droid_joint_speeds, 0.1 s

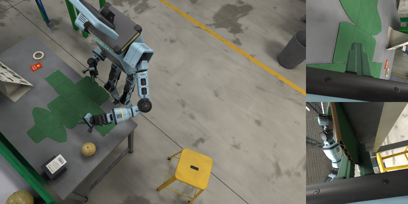R joints -23 -2 -3 109 101 -52 -23, 254 -61 6, 62 79 -2, -3 0 -100, 10. L joints 56 47 -50 91 88 -39 32, 583 203 116, 50 -67 -55, 0 -64 77, 0. Torso joints 480. Base. Camera 772 908 1647, -40 -25 -88, -67 74 9

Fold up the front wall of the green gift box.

[0.00, 0.00, 0.00, 0.00, 0.00, 0.00, 0.00, 1.00, 0.00, 0.00, 0.00, 0.00, 0.00, 0.00, 0.00, 1.00, 0.000, 0.000, 0.000, 0.00]
